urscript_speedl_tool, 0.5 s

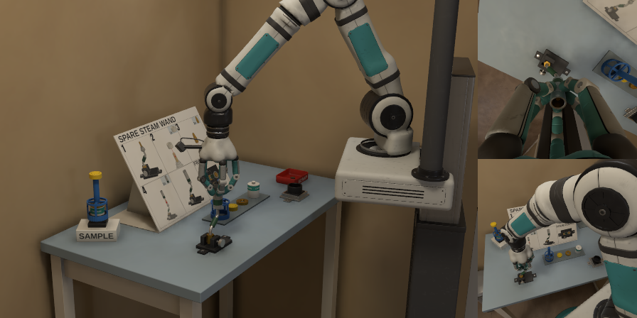R -52 656 1775, -1 100 0, 82 1 58, 18, tips 0 -16 146, 17 -5 146, 11 14 147, -10 14 145, -15 -5 145. Base. Camera 814, 0 31 95, 100 -1 0

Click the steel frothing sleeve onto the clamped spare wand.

speedl(in_tool([0.001, -0.001, -0.007, 0.00, 0.00, 0.00]), a=5)
rq_move(232)
set_thumb([-0.002, 0.006, -0.008])
set_index([-0.006, 0.008, -0.010])
set_middle([-0.002, -0.006, -0.008])
set_ring([0.000, -0.012, -0.012])
set_little([0.010, 0.006, -0.014])
set_base([0.000, 0.000, 0.000])
